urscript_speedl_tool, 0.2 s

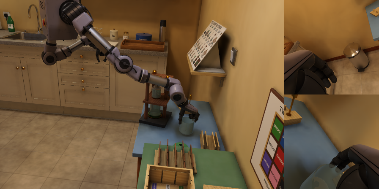R 299 700 1236, 0 100 0, 92 0 39, 80, tips 15 0 125, 25 94 126, 5 95 125, -11 40 66, -27 38 59. L -293 542 1867, 0 100 6, -89 2 -45, 31, tips 15 -24 125, 23 -70 125, 5 -69 125, -11 -40 66, -27 -37 59. Base. Camera 792, 2 40 91, 100 -5 0

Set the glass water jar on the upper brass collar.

speedl(in_tool([0.000, 0.000, 0.000, 0.00, 0.00, 0.00]), a=5) # right
rq_move(88) # right
set_thumb([0.000, 0.009, 0.001]) # right
set_index([-0.002, -0.011, 0.000]) # right
set_middle([0.000, -0.014, 0.000]) # right
set_ring([0.000, 0.000, 0.000]) # right
set_little([0.000, 0.000, 0.000]) # right
speedl(in_tool([0.000, 0.000, 0.000, 0.00, 0.00, 0.00]), a=5) # left
rq_move(173) # left
set_thumb([0.000, 0.000, 0.000]) # left
set_index([0.000, 0.000, 0.000]) # left
set_middle([0.000, 0.000, 0.000]) # left
set_ring([0.000, 0.000, 0.000]) # left
set_little([0.000, 0.000, 0.000]) # left
set_base([0.000, 0.000, 0.00])
